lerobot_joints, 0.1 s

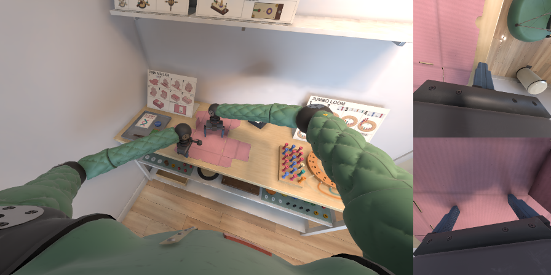R joints 73 14 -105 72 85 -71 55, 798 53 16, -13 -1 -99, 8 -100 0, 110. L joints 31 45 -57 115 51 -95 -44, 587 201 48, -5 1 -100, -98 19 6, 0. Torso joints 846. Head 8 50. Camera 135 14 800, 63 9 -77, 14 -99 0
{"right_j1.pos": 72.6, "right_j2.pos": 13.8, "right_j3.pos": -104.7, "right_j4.pos": 71.9, "right_j5.pos": 85.5, "right_j6.pos": -71.1, "right_j7.pos": 55.3, "right_grip.pos": 100, "left_j1.pos": 30.8, "left_j2.pos": 44.6, "left_j3.pos": -56.8, "left_j4.pos": 115.0, "left_j5.pos": 51.4, "left_j6.pos": -95.4, "left_j7.pos": -44.0, "left_grip.pos": 0, "t1.pos": 845.7, "pan.pos": 7.9, "tilt.pos": 50.3}

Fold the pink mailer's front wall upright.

{"right_j1.pos": 71.5, "right_j2.pos": 14.2, "right_j3.pos": -104.2, "right_j4.pos": 71.2, "right_j5.pos": 85.8, "right_j6.pos": -69.3, "right_j7.pos": 53.7, "right_grip.pos": 100, "left_j1.pos": 30.1, "left_j2.pos": 43.7, "left_j3.pos": -57.6, "left_j4.pos": 112.6, "left_j5.pos": 50.0, "left_j6.pos": -93.5, "left_j7.pos": -44.9, "left_grip.pos": 0, "t1.pos": 844.6, "pan.pos": 8.0, "tilt.pos": 50.3}
